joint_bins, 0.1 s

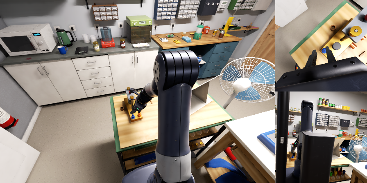R joints 8 35 101 42 42 78, 502 40 136, 21 42 -88, 89 -45 0, 32. Torso joints 578. Base. Camera 22 132 759, 71 -19 -68, -25 -97 0

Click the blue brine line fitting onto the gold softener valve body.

129 114 137 125 131 133 163 128 128 128 128
